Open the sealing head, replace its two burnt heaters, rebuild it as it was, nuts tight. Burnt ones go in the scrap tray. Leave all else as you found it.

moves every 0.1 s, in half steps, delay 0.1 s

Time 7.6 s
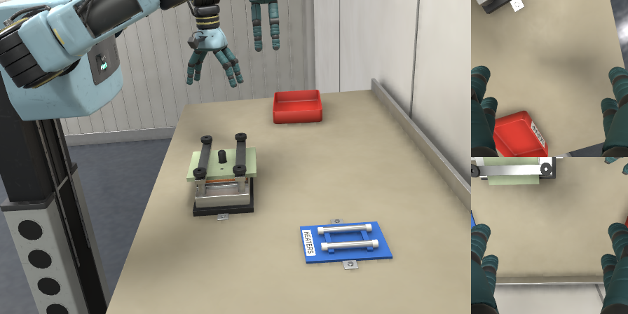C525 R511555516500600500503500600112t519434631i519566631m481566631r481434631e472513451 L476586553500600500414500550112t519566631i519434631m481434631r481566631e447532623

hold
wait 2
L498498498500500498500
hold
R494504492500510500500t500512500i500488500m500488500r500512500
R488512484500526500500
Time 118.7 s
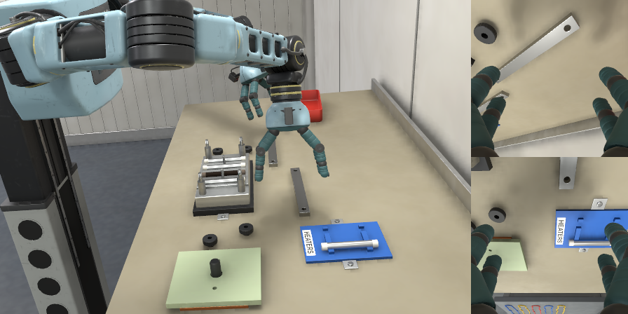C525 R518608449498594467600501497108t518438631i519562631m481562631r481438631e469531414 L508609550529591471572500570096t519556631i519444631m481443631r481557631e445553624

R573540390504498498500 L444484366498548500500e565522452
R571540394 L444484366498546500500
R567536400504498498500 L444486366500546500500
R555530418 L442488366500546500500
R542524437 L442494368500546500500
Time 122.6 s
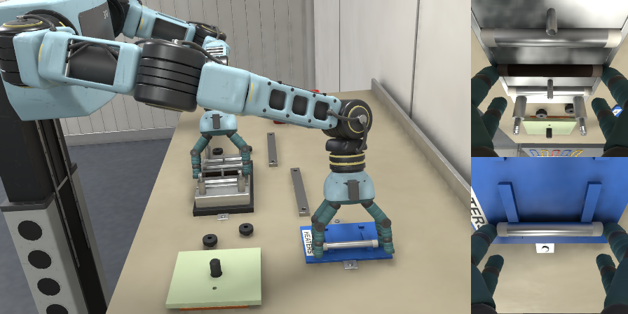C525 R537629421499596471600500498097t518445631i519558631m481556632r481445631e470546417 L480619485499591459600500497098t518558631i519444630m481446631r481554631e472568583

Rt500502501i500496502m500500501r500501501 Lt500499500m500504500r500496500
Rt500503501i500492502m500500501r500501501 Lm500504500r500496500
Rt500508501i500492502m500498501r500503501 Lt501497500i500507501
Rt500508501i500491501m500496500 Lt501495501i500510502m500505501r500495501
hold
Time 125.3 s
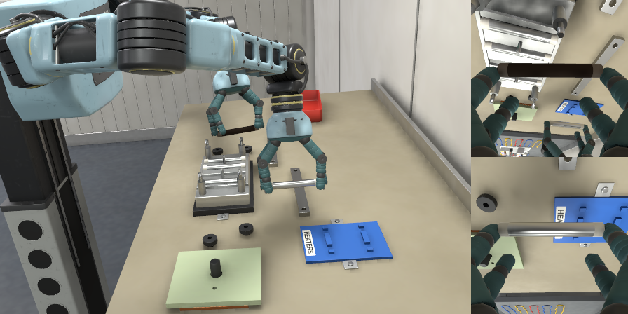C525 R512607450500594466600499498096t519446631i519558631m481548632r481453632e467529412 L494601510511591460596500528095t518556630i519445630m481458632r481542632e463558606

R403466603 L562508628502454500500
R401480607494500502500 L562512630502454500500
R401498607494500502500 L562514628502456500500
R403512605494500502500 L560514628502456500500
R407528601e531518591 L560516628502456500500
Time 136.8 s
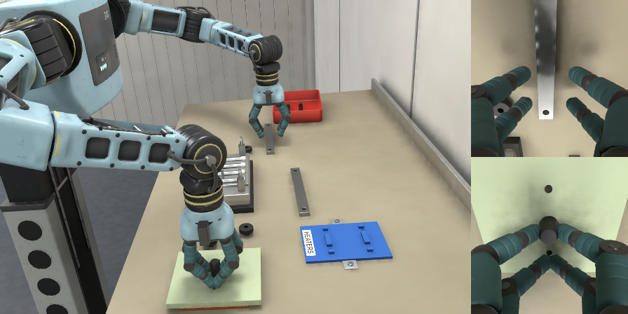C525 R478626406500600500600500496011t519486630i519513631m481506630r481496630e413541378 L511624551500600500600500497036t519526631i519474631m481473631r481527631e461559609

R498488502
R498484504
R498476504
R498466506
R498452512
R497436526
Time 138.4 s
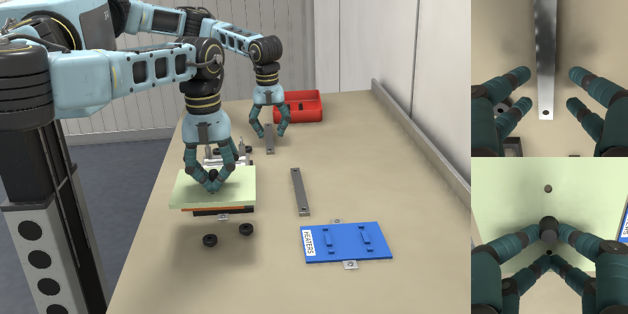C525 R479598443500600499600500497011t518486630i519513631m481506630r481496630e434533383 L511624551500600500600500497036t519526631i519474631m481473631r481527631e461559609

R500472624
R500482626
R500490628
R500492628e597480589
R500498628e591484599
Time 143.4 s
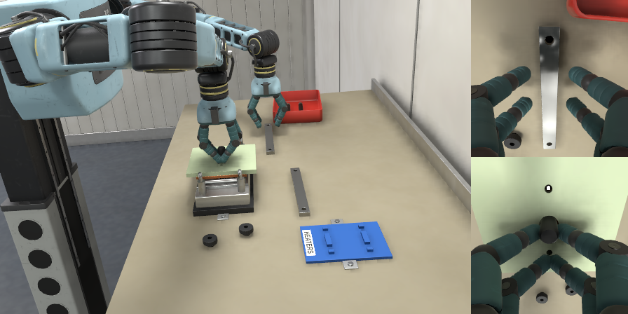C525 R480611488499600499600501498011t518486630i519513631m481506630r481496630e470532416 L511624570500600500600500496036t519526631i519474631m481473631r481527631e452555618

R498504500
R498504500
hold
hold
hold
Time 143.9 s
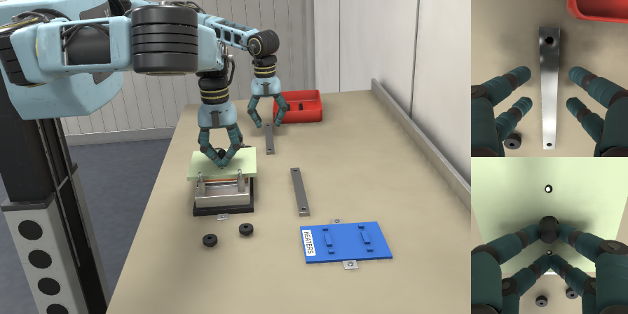C525 R480613488499600499600501498011t518486630i519513631m481506630r481496630e470533417 L511624570500600500600500496036t519526631i519474631m481473631r481527631e452555618

hold
hold
R496494498
L496496496
R496494496
hold
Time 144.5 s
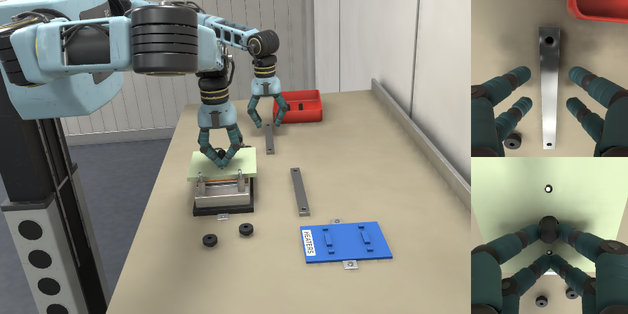C525 R480613488499600500600500498011t518486630i519513631m481506630r481496630e470533416 L511624570499600500600501496036t519526631i519474631m481473631r481527631e452555618

hold
hold
hold
hold
R498500500t500517492i499471483m500474483r500526482 L496506484
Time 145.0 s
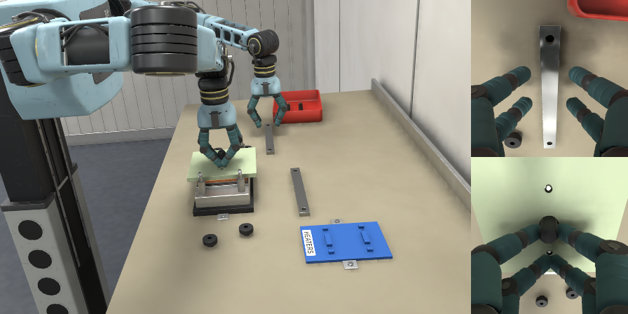C525 R480613488500600500600500498011t518486630i519513631m481506630r481496630e470533416 L511624570500600500600500496036t519526631i519474631m481473631r481527631e452555618

R498498500t500505498i500491496m500492496r500508496 L497514468
R496484498t500499500i500501500m500501500r500499500 L497524454
R500466498t500497500i500503500m500503500r500497500 L498532450
R518448501t500495500i500505500m500506500r500494500 L497534454
R540444505t500498500i500502500m500507500r500492500 L497530462t500494500i500506500m500507500r500494500
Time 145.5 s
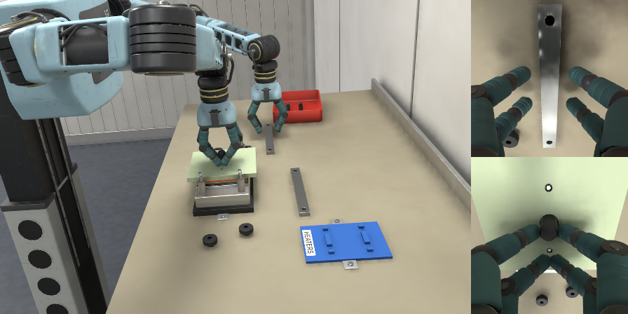C525 R480610488500600500600500497017t518483630i519516631m481508630r481493631e469532415 L510628563499600500600501496036t519526631i519474631m481473631r481527631e456558614

R572460508t500491500i500509500m500514500r500484500 L497520474t500488500i500512500m500513500r500488500
R600484511i500509500m500515500r500484500e515496534 Lt500491500i500509500m500509500r500491500
R616508513r500487500 Lt500495499i500508498m500509498r500491498e506500496
R622526514t500498500m500507500 Lt500489496i500517493m500518493r500483493
R620544514t500499501 Lt500483492i500526487m500526487r500474488
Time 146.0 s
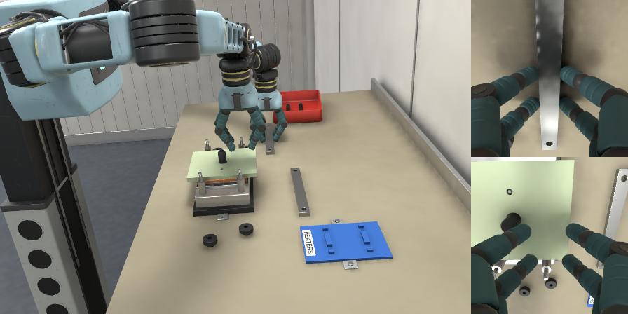C525 R497605490499600500600501498035t518474630i519525631m481524630r481476631e472531422 L510631559500600500600500496019t519518631i519482631m481482631r481518631e457560612

R612560511t500500501 L498502500t500483492i500526487m500526487r500474487
R598574509 Lr500475488
R582580506 Lt500484493
R560574504500498496500m500501501
R540560503
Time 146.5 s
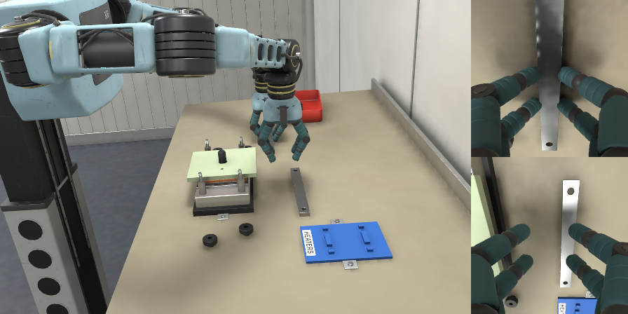C525 R518618492498600500600502497037t518474631i519526631m481526630r481474631e476542434 L510632559500600500600500496016t519516630i519484630m481484630r481516630e457559612

R520538501
R508520500
hold
hold
hold
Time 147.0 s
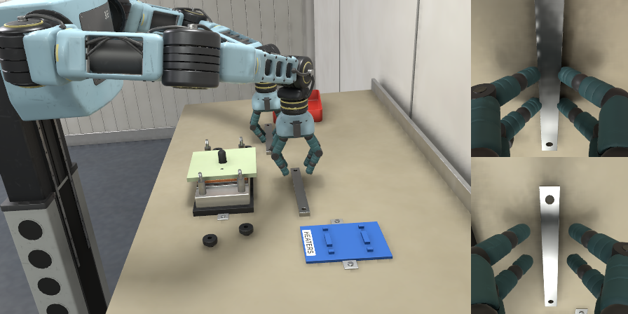C525 R522624493500600500600500498037t518474631i519526631m481527631r481474631e476545436 L510632559500600500600500496016t519516630i519484630m481484630r481516630e457559612

hold
L498498500
L498492500
L498478500
L498460500
L496444498
L496434496
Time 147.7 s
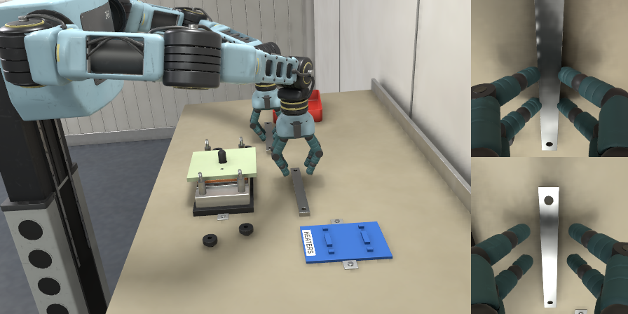C525 R522624493500600500600500498037t518474631i519526631m481527631r481474631e476545436 L510628559500600500600500496016t519516630i519484630m481484630r481516630e457558613

L494428492
L490428484
L477428463
L462428441
L447430416
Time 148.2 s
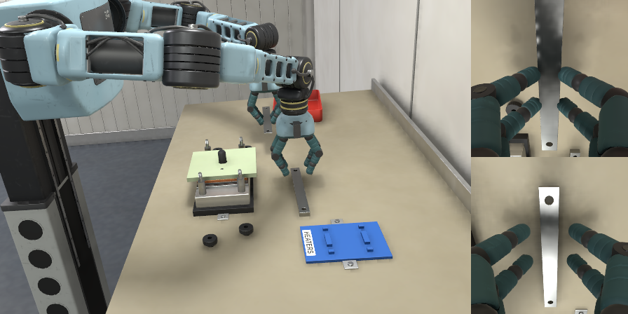C525 R522624493500600500600500498037t518474631i519526631m481527631r481474631e476545436 L508615556500600500600500496016t519516630i519484630m481484630r481516630e458554613

L437434400e537488465
L431444388
L428454382
L424468378
L422478378
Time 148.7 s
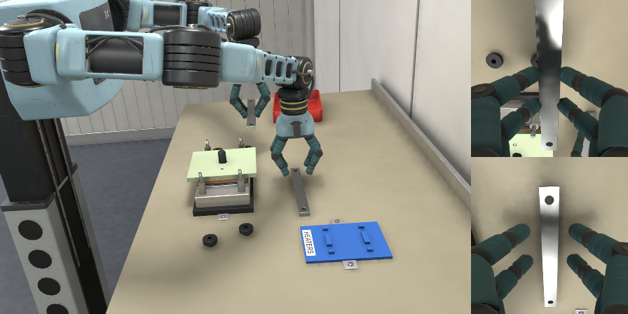C525 R522624493500600500600500498037t518474631i519526631m481527631r481474631e476545436 L496604536500600500600500496016t519516630i519484630m481484630r481516630e467553604

L422488378
L422492376
L422494376
L422496376
L424500380
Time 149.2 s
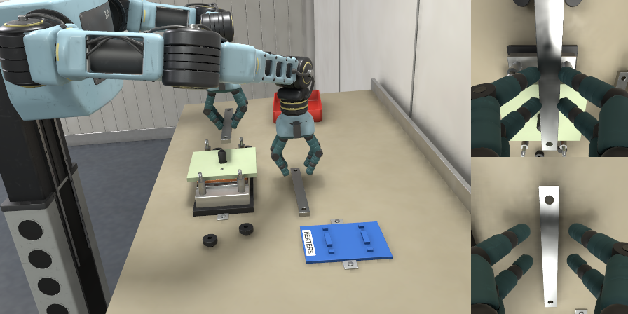C525 R522624493500600500600500498037t518474631i519526631m481527631r481474631e476545436 L483602514500600500600500496016t519516630i519484630m481484630r481516630e474556589

L429508390
L446522418
L465534451
L483530477
hold
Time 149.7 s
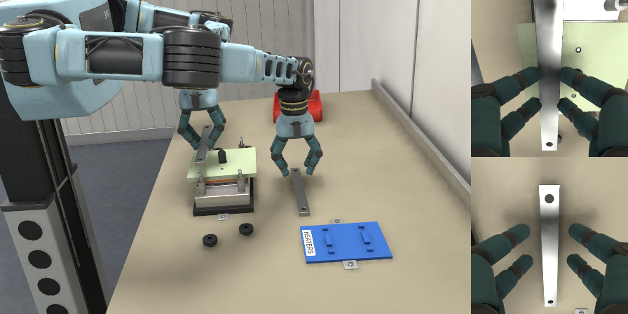C525 R522624493500600500600500498037t518474631i519526631m481527631r481474631e476545436 L470606493500600500600500496016t519516630i519484630m481484630r481516630e478560568

hold
hold
hold
hold
R498500496 L498498502
R498502492 L498500502500498500500
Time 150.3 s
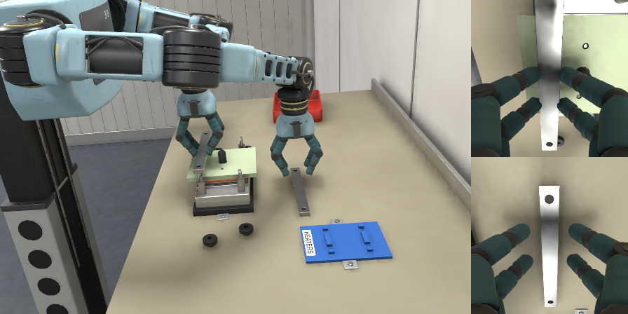C525 R522624493500600500600500498037t518474631i519526631m481527631r481474631e476545436 L470607493500600500600500496016t519516630i519484630m481484630r481516630e478560568

R496504488
R496506486 Lt500485494
R496506486
R498506486 L498500502
R498506486
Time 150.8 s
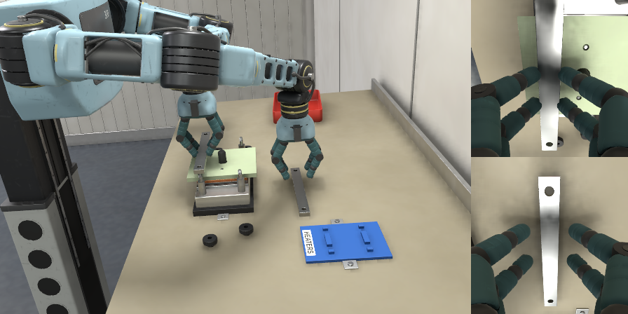C525 R522625490500600500600500498037t518474631i519526631m481527631r481474631e476545435 L470608493499600500600501497016t519516630i519484630m481484630r481516630e478560568

R498506486
R496506486 L496500502
R496506488 L496500500
R496506488
R496506488 L498500500
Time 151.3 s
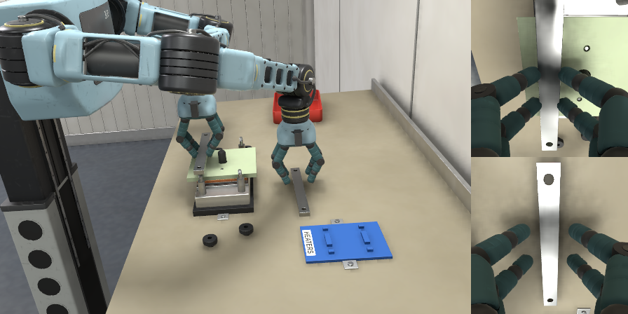C525 R522627487500600500600500498037t518474631i519526631m481527631r481474631e475546432 L470608493499600500600500497016t519516630i519484630m481484630r481516630e477560569

R496508488
R496508488 L498500502
R498508488e498498496 L498500502
R498508488
R498508488 L498502500
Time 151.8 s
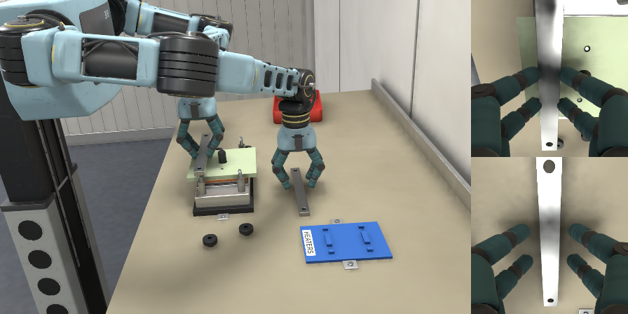C525 R522629485500600500600500498037t518474631i519526631m481527631r481474631e475546431 L470609493499600500600501497016t519516630i519484630m481484630r481516630e477561569

R498508488
R496508488 L498502500
R496508488
R496508490 L496502502
R498508492t500511500i500490500m500489500r500510500 L498502502
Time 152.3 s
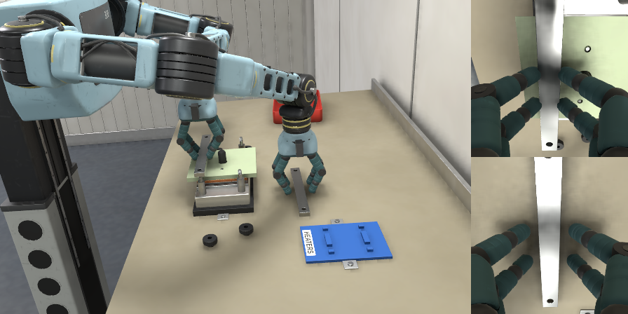C525 R522631482500600500600500498037t518474631i519526631m481527631r481474631e474546429 L470610493499600500600501497016t519516630i519484630m481484630r481516630e477561569

Rt500512500i500488500m500487500r500511500 L498506502
R498502498t500508500i500489500r500511500 L498508500
Rt500504498i500494498m500492497r500506498 L498510500
Rt500509495i500486494m500485493r500513494 L498510500
Rt500516492i500477488m500476488r500522489 L498508500
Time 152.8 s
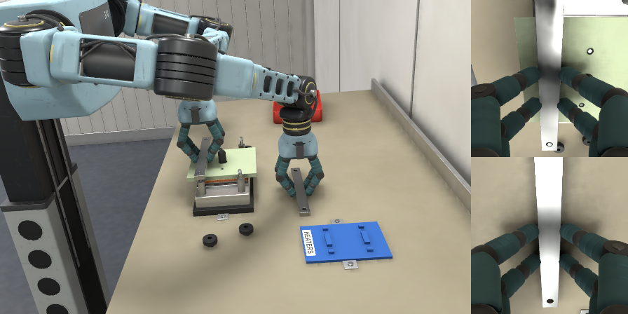C525 R522631482500600500600500498018t518483631i519517631m481517631r481483630e474547429 L470612493499600500600501497016t519516630i519484630m481484630r481516630e477562569

Rt500516493i500476488m500476488r500524488 L498508500
Ri500477489r500523489 L498508502
Rm500477489 L498508502
hold
hold
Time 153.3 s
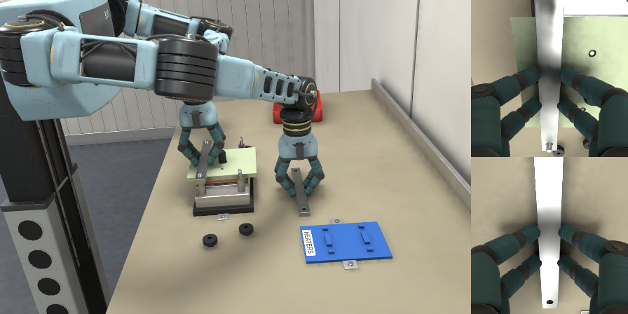C525 R522632482500600500600500498016t518484630i519516630m481516630r481484630e474547429 L470614493499600500600501497016t519516630i519484630m481484630r481516630e477563569

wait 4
L498500502
hold
hold
L496502502t500492497i500515494m500514494r500485494
Lt500499500i500501500m500501500r500499500
Lt500502500i500498500m500498500r500502500
Lt500504500i500496500m500496500r500504500
Lt500508500i500492500m500492500r500508500
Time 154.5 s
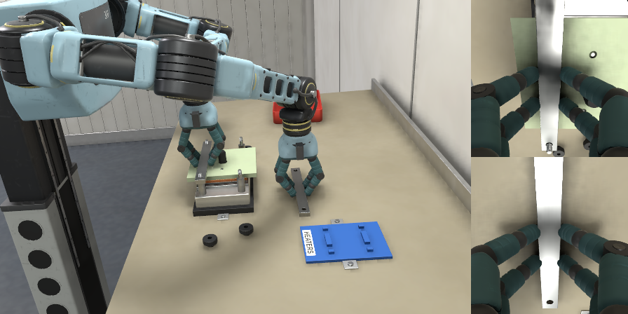C525 R522632482500600500600500498016t518484630i519516630m481516630r481484630e474547429 L470614493500600500600500497020t519518630i519482631m481482631r481518631e477563569

Lt500509500i500491500m500490500r500509500
Lt500507501i500490501m500490501r500510501
Lt500505501i500492501m500492501r500508501
R498498500 L500494500t500504501m500494501r500507501
R498494500 L500480500i500496500m500496500
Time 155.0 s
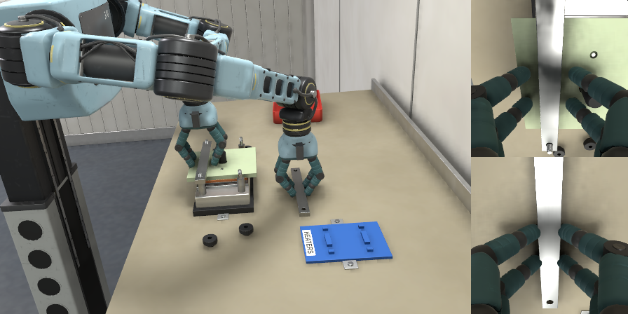C525 R522632482500600500600500498016t518484630i519516630m481516630r481484630e474547429 L470614493500600500600500497039t519527631i519472631m481472631r481528631e477563569

R498484500 L502460506500502500500t500498500i500504499m500504499r500497499
R496470500 L507440520500508500500t500489497i500516496m500517496r500483496
R488448504 L519438545500516500500t500498500i500503500m500503500r500497500
R476428509 L534456575500526500500r500500501
R457410517e495450474 L547478599500536500500
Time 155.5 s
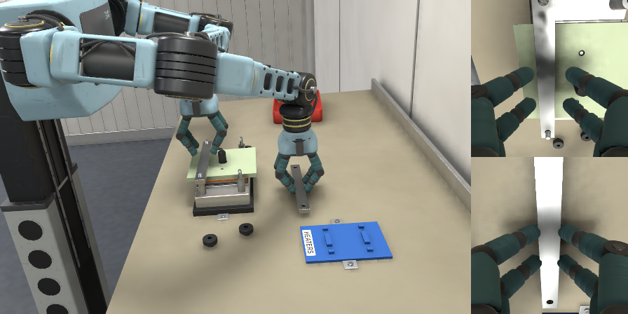C525 R522628481500600500600500498016t518484630i519516630m481516630r481484630e474545428 L471607496499600500600501493027t519522630i519479629m481479630r481521629e478559572

R437398524e491442470 L555494614500540500500i500497501m500497501
R419398530e491440474 L556502620500542500500
R399408533e489446476 L556508620500542500500r500501500
R387428537500502502500e490456484 L555518616502542500500
R381448538 L551536610502540498500
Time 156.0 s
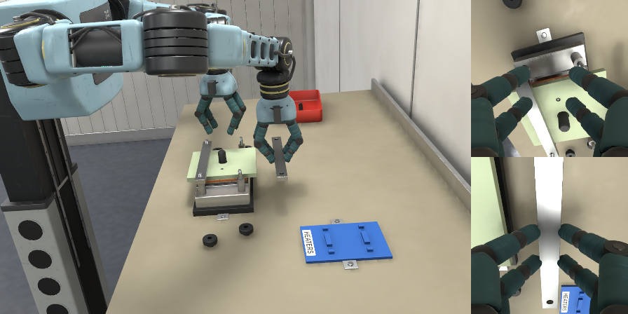C525 R508609487501600500600499498016t518484630i519516630m481516630r481484630e472532421 L483605519499600499594501465037t519527631i519473631m481473631r481526631e471555597

R395474535500502502500 L543558593502534498500
R423504526 L534580573502526498500
R454520515 L523586549502518500500
R478520505 L511578526
L504558510
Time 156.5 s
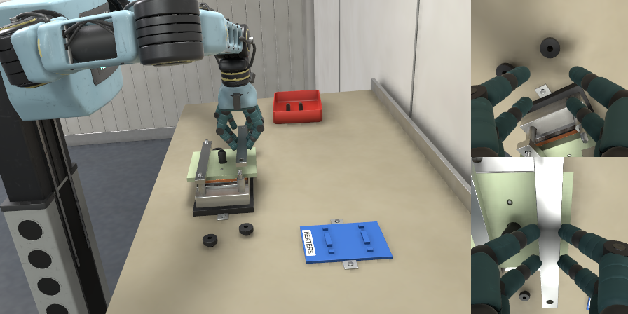C525 R491607492500600500600500497016t518484630i519516630m481516630r481484630e472531421 L491618536499600500585501447037t519527631i519473631m481474631r481527631e464557606

hold
L498512500500500498500
L496502498
R496498500
hold
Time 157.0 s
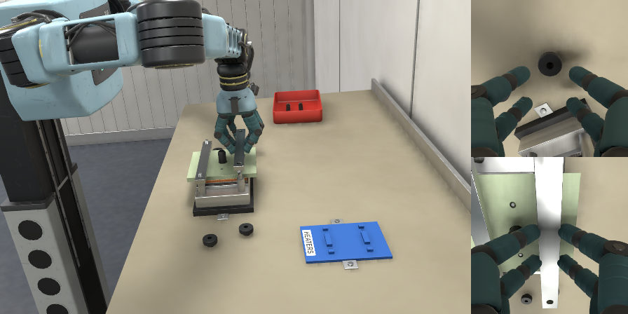C525 R491607492500600500600500497016t518484630i519516630m481516630r481484630e472532421 L491624536499600500584501446037t519527631i519473631m481474631r481527631e463559606

hold
Rt500514494i500477488r500523488
hold
L498498498
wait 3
R498498500
R498502500
R498504500
R498508498
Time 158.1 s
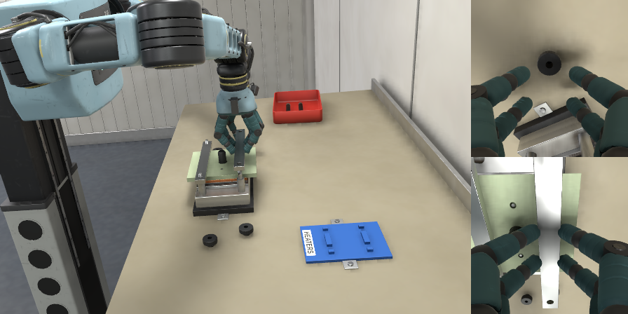C525 R491608493500600500600500497016t518484630i519516630m481516630r481484630e472532421 L492623536499600500584501446037t519527631i519473631m481474631r481527631e463559606

R498508498
R498510498
R498510500
R498510500
R498508500
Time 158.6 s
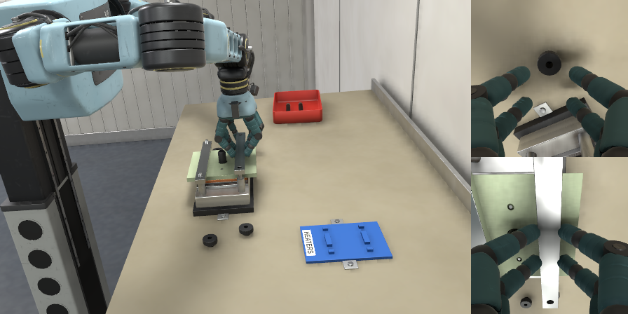C525 R491610493499600500600501497016t518484630i519516630m481516630r481484630e472533422 L492623536499600500584501446037t519527631i519473631m481474631r481527631e463559606

R496508498
R496508498
R496510498
R498510500
R498510500
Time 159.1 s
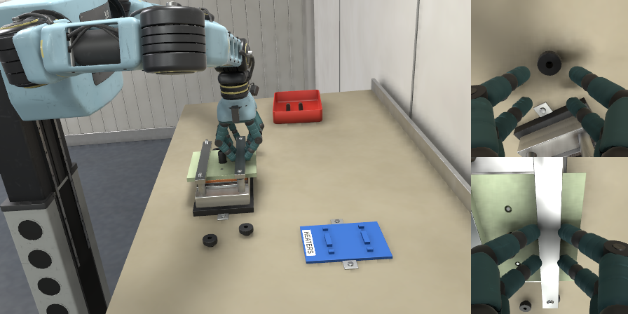C525 R491613492499600500600501497016t518484630i519516630m481516630r481484630e472535422 L492623536499600500584501446037t519527631i519473631m481474631r481527631e463559606

hold
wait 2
R498500500t500511496i500481491m500482492r500519491
Rt500504499i500492498m500493498r500508498
Rt500499500i500501500m500501500r500499500
R498500498t500497500i500503500m500503500r500497500
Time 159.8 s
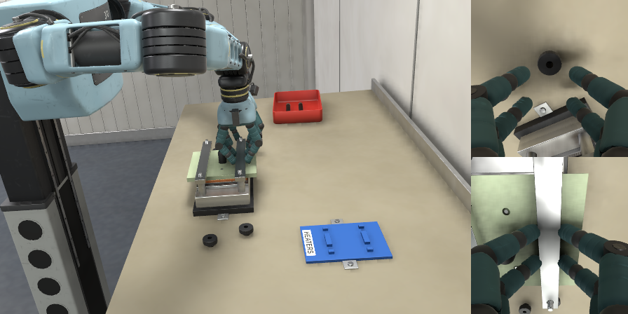C525 R491614493500600500600500497018t518483630i519517630m481517630r481483630e472535422 L491623536499600500584501446037t519527631i519473631m481474631r481527631e463559606

Rt500495500i500505500m500505500r500495500
Rt500492500i500508500m500508500r500492500
Rt500493501m500509501r500493501
Ri500507501m500509501
R498498500i500504501m500508501
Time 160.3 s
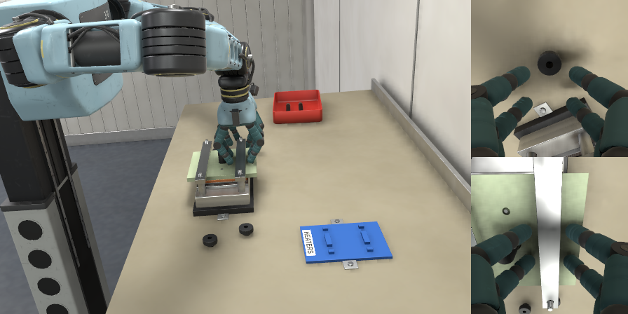C525 R491614492500600500600500497035t518474631i519525630m481525631r481475631e472535422 L491623536499600500584501446037t519527631i519473631m481474631r481527631e463559606

R498484500i500502501
R498464498500498500500r500499500e496476494
R497444480500480500500m500499500
R491434458500456500500m500497500
R486450428500422500500
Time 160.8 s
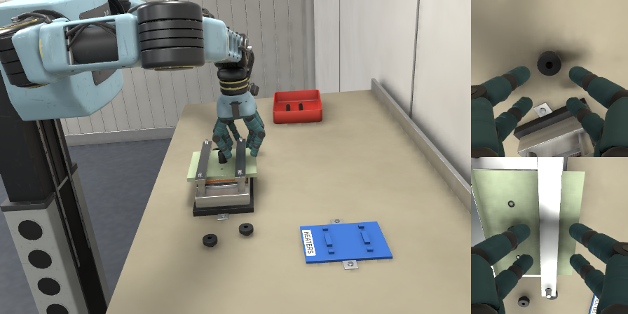C525 R491607490500600500600500506037t518474631i519527631m481529631r481474631e471531419 L492624536499600500584501446037t519527631i519473631m481474631r481527631e463559606

R483472403500396500500
R479492389500378500500e441498408
R478502383498368500500m500499500e433502408
R476506383498366500500e427504414
R474512383498364500500e419510415
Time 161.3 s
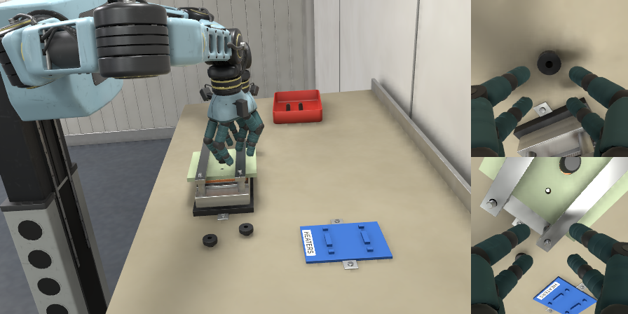C525 R487604470500600501565499576037t518474631i519527631m481527631r481474631e459530401 L492623536499600500584501446037t519527631i519473631m481474631r481527631e463559606

R469532387498366500500
R465554391498368500500
R463576397498376500500
R463586405498384500500
R466580423498404500500
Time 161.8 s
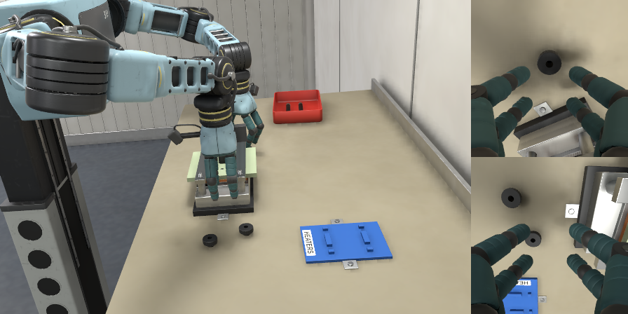C525 R481615448500600501482499598037t518474631i519527631m481527631r481474631e442536387 L491623536499600500584501446037t519527631i519473631m481474631r481527631e463559606

R474564443498426500500
R483540465498454500500
hold
R494508494
hold
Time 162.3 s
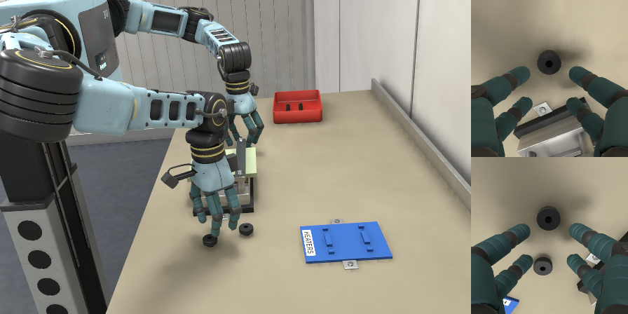C525 R478623440500600500451500587037t518474631i519527631m481527631r481474631e436539384 L492623536499600500584501446037t519527631i519473631m481474631r481527631e463559606

hold
hold
R498514500 L498514502
R498528500e516502506 L498530502
R498540502 L496540502
R498540502 L498542502
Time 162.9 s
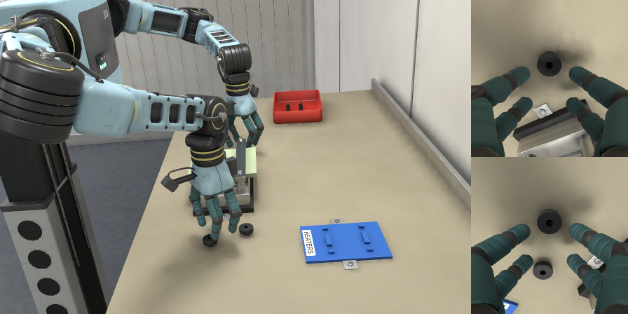C525 R478626440500600500451500587037t518474631i519527631m481527631r481474631e437539384 L491626536499600500584501446037t519527631i519473631m481474631r481527631e463560606

R498530502 L498530502
hold
hold
Rt500505500i500494500m500495500r500505500 Lt500495500i500505500m500506500r500495500
hold
